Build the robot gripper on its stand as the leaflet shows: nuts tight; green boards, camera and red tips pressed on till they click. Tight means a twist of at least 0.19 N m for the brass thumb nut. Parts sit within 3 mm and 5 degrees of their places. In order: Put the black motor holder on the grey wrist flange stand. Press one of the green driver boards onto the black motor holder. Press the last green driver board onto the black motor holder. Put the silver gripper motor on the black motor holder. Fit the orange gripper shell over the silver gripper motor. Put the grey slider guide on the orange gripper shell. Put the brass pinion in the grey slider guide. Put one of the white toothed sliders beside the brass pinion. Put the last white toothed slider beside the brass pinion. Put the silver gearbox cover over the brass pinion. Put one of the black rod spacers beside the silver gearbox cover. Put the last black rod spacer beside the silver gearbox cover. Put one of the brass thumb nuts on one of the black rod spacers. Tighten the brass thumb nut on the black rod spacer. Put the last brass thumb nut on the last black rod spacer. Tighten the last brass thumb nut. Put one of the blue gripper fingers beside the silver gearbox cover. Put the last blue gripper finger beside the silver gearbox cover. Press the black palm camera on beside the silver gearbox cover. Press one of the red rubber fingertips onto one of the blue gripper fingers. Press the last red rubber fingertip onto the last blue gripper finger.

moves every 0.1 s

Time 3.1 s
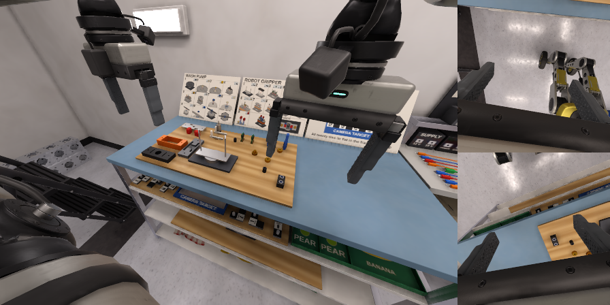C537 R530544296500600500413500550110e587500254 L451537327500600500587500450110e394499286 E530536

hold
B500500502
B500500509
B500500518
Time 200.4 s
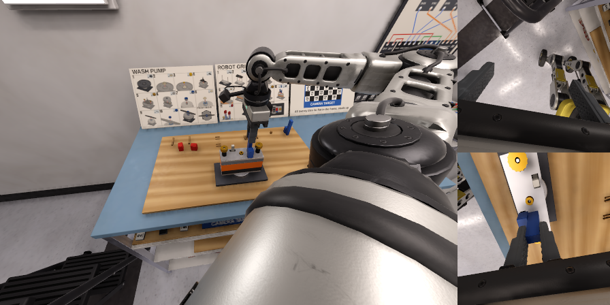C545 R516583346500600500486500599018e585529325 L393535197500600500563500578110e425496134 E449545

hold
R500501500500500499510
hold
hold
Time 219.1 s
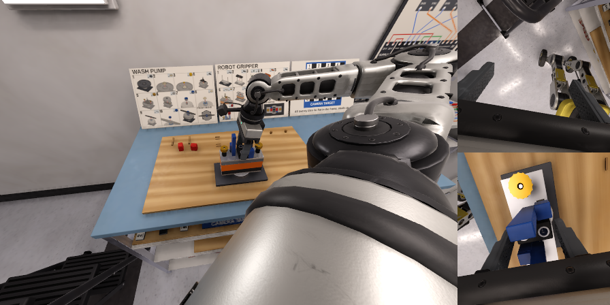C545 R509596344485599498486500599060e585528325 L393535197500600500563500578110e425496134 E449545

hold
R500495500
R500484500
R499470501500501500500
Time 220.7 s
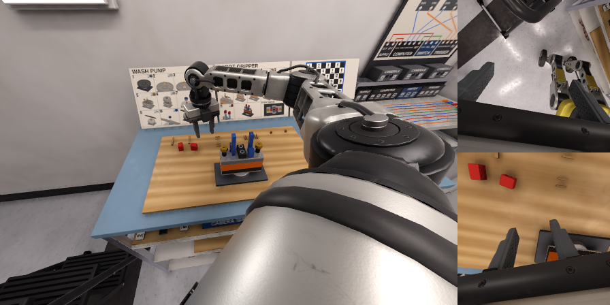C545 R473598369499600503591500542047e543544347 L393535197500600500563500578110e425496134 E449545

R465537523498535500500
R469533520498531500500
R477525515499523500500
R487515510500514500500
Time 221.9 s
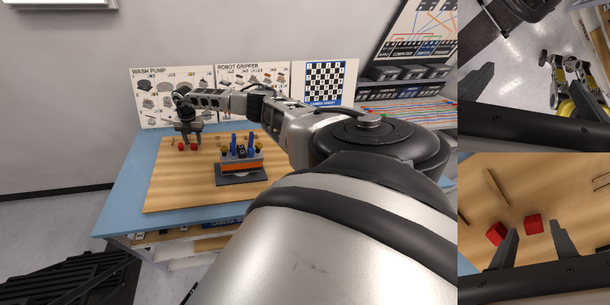C545 R458618378500600500600500494047e521553345 L393535197500600500563500578110e425496134 E449545

R500513500
R499508500
R500504500
hold
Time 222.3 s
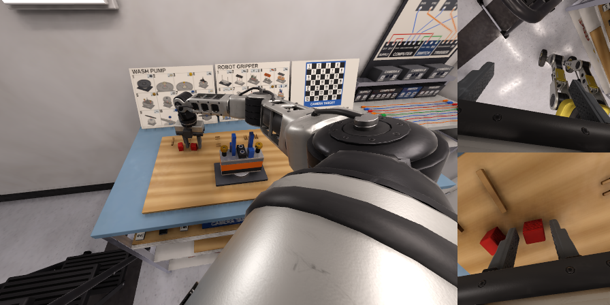C545 R458622379500600500600500494047e520555344 L393535197500600500563500578110e425496134 E449545

R500500500500500500460
R500500500500500500460
R500500500500500500460
R500500500500500500490
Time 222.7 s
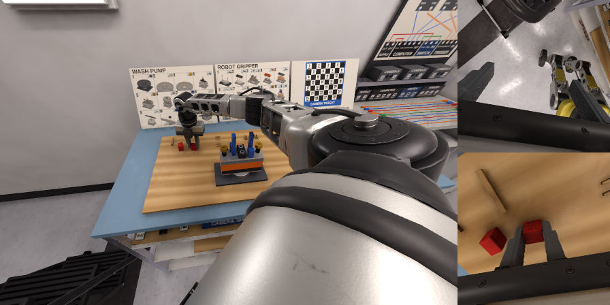C545 R458622379499600500600501494026e520555344 L393535197500600500563500578110e425496134 E449545

R500500500500500499490
R500500500500500500490
R500500500500500500500
hold
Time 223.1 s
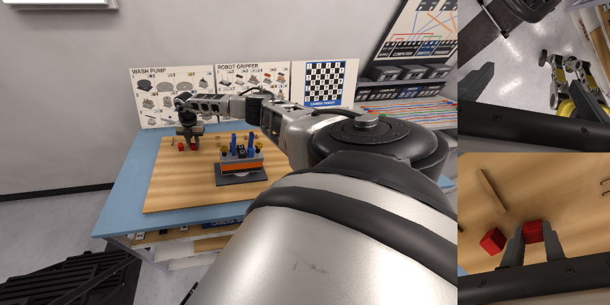C545 R458623379500600500600500494026e520555344 L393535197500600500563500578110e425496134 E449545

hold
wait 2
R500491500
R501481498500498500500
R510469492500488500500
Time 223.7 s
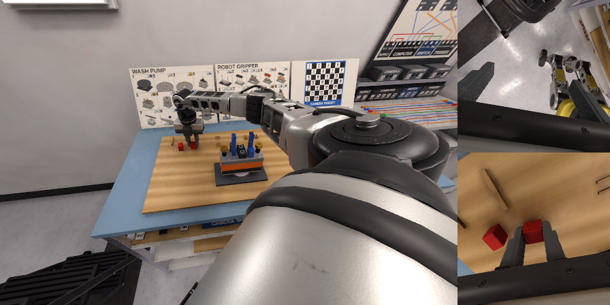C545 R458619378500600500600500495026e521553345 L393535197500600500563500578110e425496134 E449545

R522460485500477500500
R530458479500469500500
R533460476499465500500
R534461475499463499500
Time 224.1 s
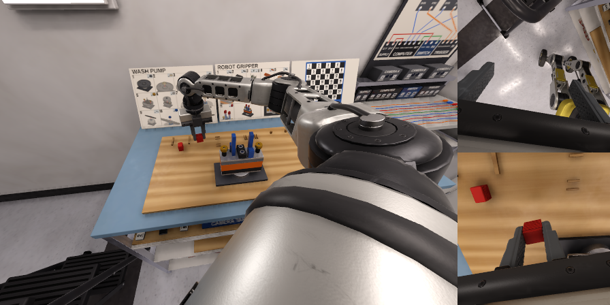C545 R470601370499600501593500537026e538546347 L393535197500600500563500578110e425496134 E449545

R534461474499463499500
R534460474499463500500
R535461475499463500500
R534461475499463499500
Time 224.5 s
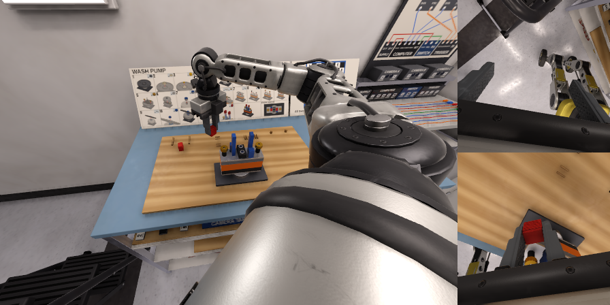C545 R485584359499600501559500581026e555539344 L393535197500600500563500578110e425496134 E449545

R534463474499462499500
R535469474499461499500
R535478475499462499500
R528489479499469500500
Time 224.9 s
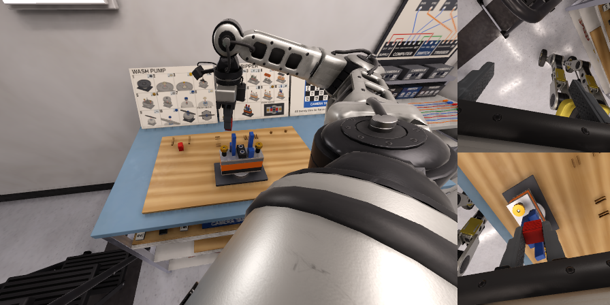C545 R500571348500600500506500600026e569534338 L393535197500600500563500578110e425496134 E449545

R520497485499479500500
R510501493499489500500
R503501498500496500500
hold
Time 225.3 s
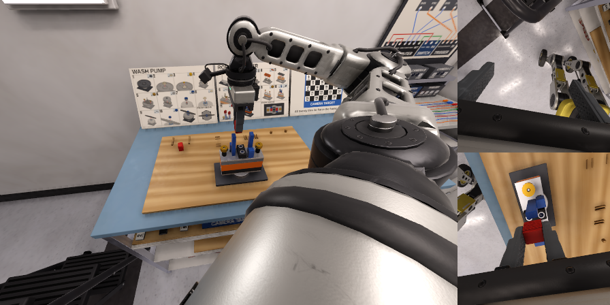C545 R505570344500600500486500599026e575532334 L393535197500600500563500578110e425496134 E449545

hold
R494502499
R488504499
R491505499
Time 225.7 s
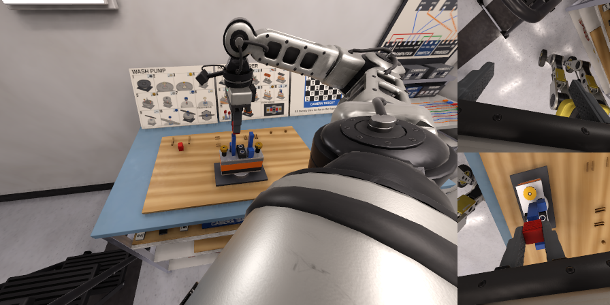C545 R503571344500600500486500599026e572533336 L393535197500600500563500578110e425496134 E449545

R497506500
R500506500
R501506500
R500506500
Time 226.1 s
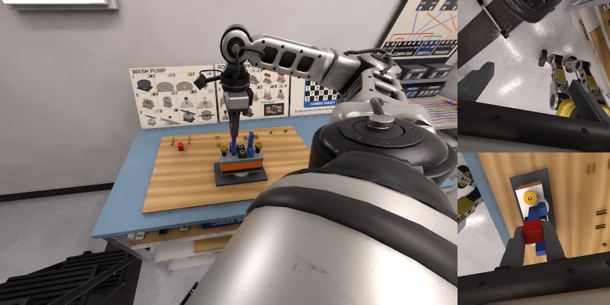C545 R502574344500600500486500599026e573533336 L393535197500600500563500578110e425496134 E449545

R500505500
R500504500
hold
R500500500
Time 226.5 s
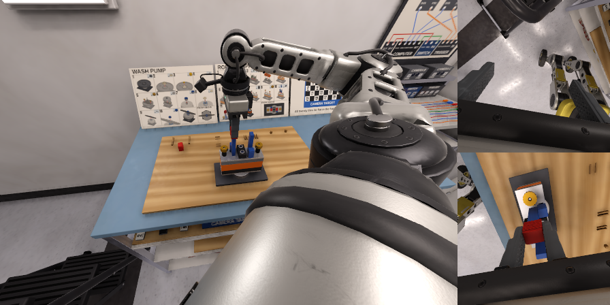C545 R502575344500600500486500599026e573533336 L393535197500600500563500578110e425496134 E449545

hold
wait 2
R500505500
R500510500
R501513500
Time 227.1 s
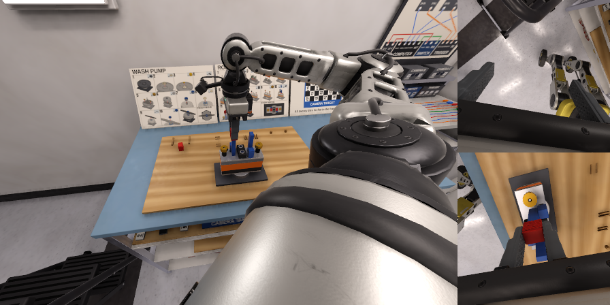C545 R502578344500600500486500599027e573533336 L393535197500600500563500578110e425496135 E449545

R501514500
R500514500
R500516501
R501511501
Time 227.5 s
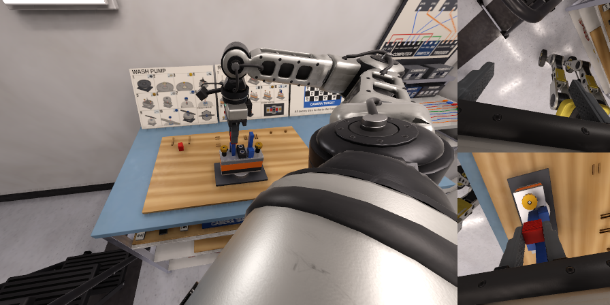C545 R502581344499600501486499599027e573533336 L393535197500600500563500578110e425496135 E449545

hold
hold
R501505500
R501501500499500499510
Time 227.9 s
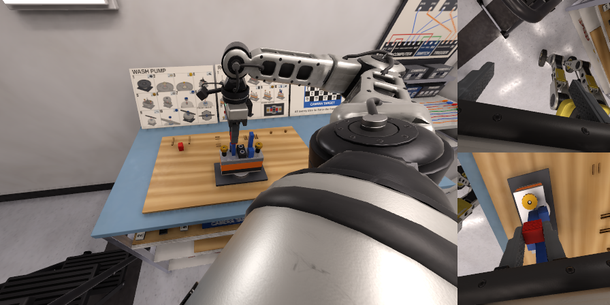C545 R502580344500600500486500599029e574533335 L393535197500600500563500578110e425496134 E449545

R500501501499500499509
R500500500
hold
R500498500
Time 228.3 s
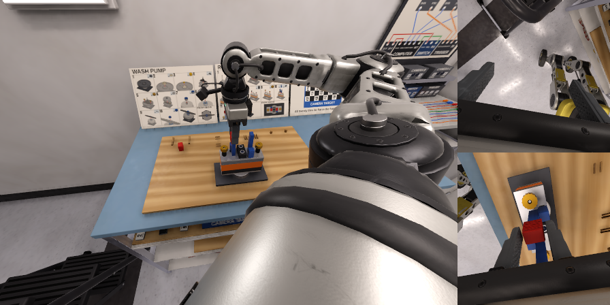C545 R502581343500600500486500599036e573533336 L393535197500600500563500578110e425496134 E449545

R500489501
R497481502500500500511
R482482511
R465490520500499500500e463506522
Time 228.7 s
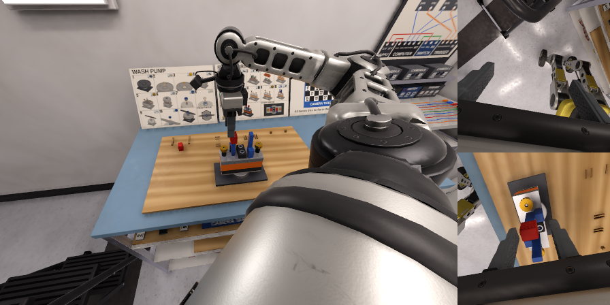C545 R497574347500600500486500599047e569534338 L393535197500600500563500578110e425496134 E449545

R458508525500498500500
R458525526501498500500
R459533525501498500500
R458535525
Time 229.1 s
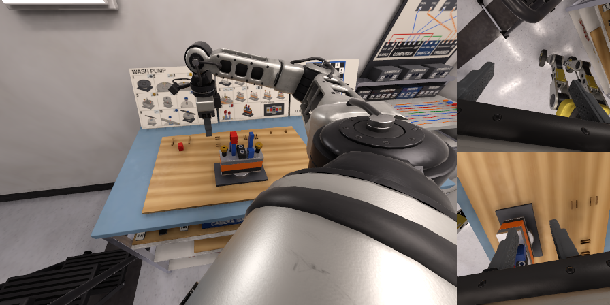C545 R478584358500600500483500598047e551539345 L393535197500600500563500578110e425496134 E449545

R458535525500498500500
R459535525
R459534526501498501500
R459535525
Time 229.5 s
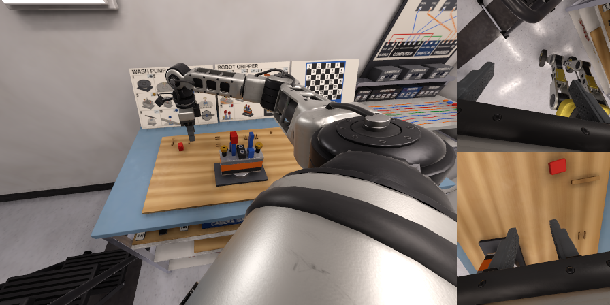C545 R460599369501600499480501598047e531546347 L393535197500600500563500578110e425496134 E449545

R459534525501498501500
R461533524
R469526520501499500500
R478519514
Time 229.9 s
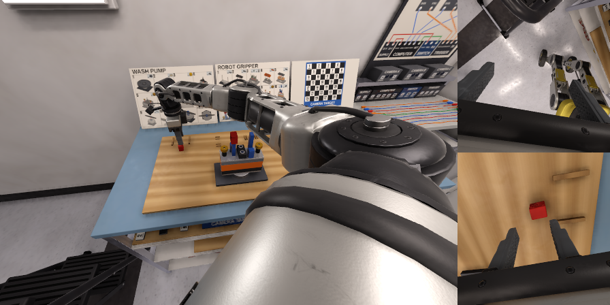C545 R445611377501600499478502598047e509550342 L393535197500600500563500578110e425496134 E449545

R488510508502499501500
hold
hold
R501501501500500500500
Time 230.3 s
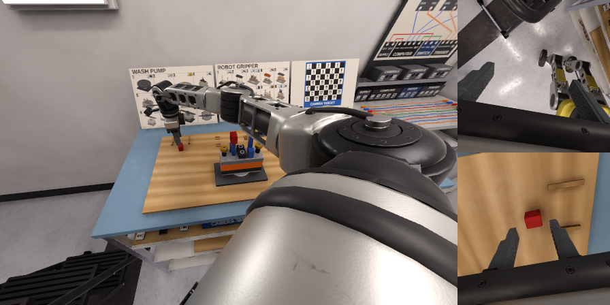C545 R443613379500600500478500597047e504550341 L393535197500600500563500578110e425496134 E449545

hold
hold
R499508500
R498517500
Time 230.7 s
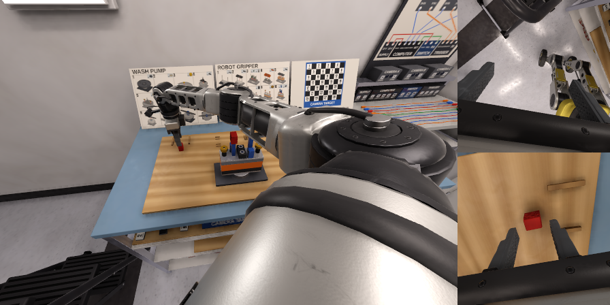C545 R443615379500600500478500597047e503551340 L393535197500600500563500578110e425496134 E449545

R499521499
R500518500
R500513500
R499508500
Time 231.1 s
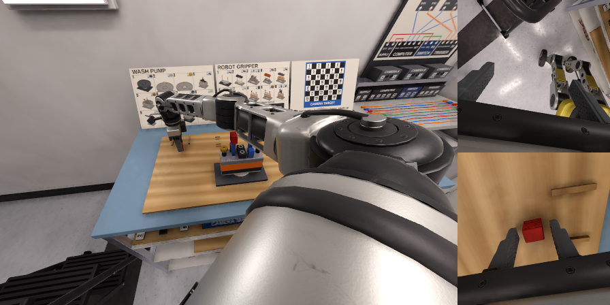C545 R442622379500600500478500597047e500554338 L393535197500600500563500578110e425496134 E449545

R500503500
hold
hold
R500500500500500500460
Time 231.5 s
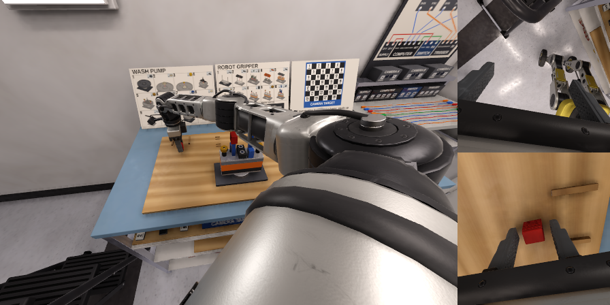C545 R442623379500600500478500597047e500554338 L393535197500600500563500578110e425496134 E449545

R500500500500500500460
R500500500500500500460
R500500500500500500490
R500500500500500500490
R500500500500500500490
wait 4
R500491500
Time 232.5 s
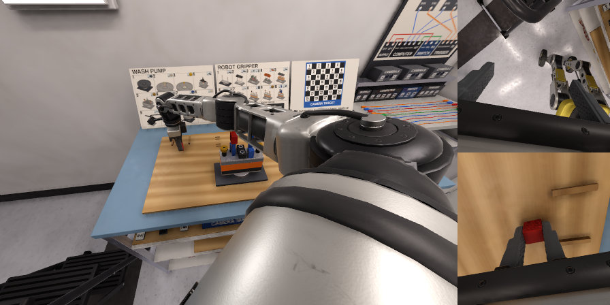C545 R443622379500600500478500597026e500554338 L393535197500600500563500578110e425496134 E449545

R502481499
R513473495
R524469490500501500500
R534466486
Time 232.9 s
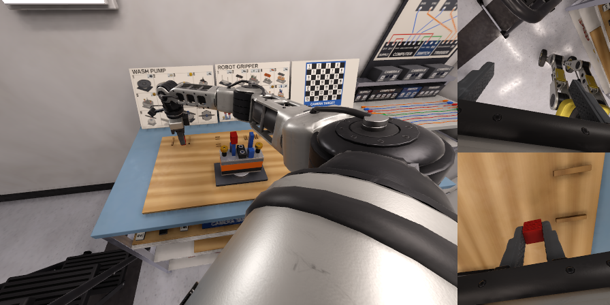C545 R450610376500600501478499598026e512551343 L393535197500600500563500578110e425496134 E449545

R541465482499501500500
R545465480499502500500
R546465480
R547466480499501499500
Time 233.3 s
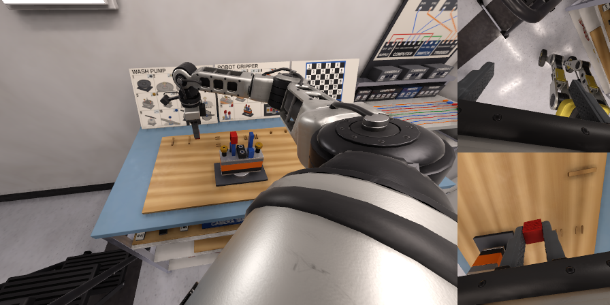C545 R469595367499600501480499598026e536545347 L393535197500600500563500578110e425496134 E449545

R546465479499502499500
R546465479
R546465480499501500500
R547465480499502500500
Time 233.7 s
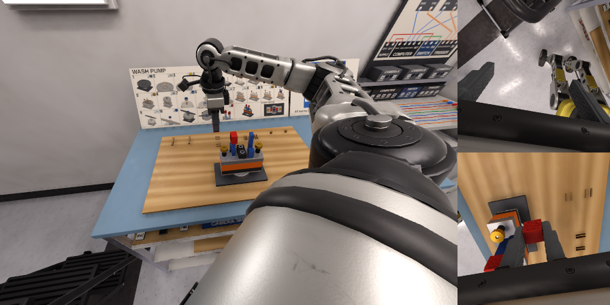C545 R489579359499600501482499598026e556538344 L393535197500600500563500578110e425496134 E449545

R547465479
R548473479499502499500
R552485478
R548495479499501500500
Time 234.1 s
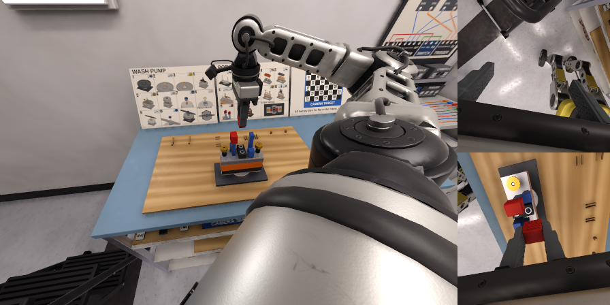C545 R511570350500600501485499599026e576532333 L393535197500600500563500578110e425496134 E449545

R536501483499501500500e533492471
R521502490
R509501497
hold
